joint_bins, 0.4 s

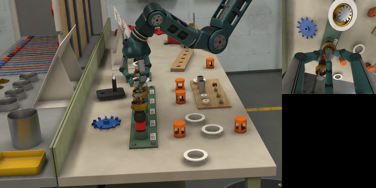R joints -33 33 93 -24 -93 -149, 524 234 175, -1 0 -100, -99 12 1, 31, tips 0 -25 152, 20 12 152, -20 11 151. Torso joints 697. Base. Camera 346 1665 668, 11 -93 -35, -99 -9 -7

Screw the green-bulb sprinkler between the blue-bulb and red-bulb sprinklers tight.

133 124 135 152 137 94 59 128 128 129 129 129 128 127 129 129 128 128 128 128
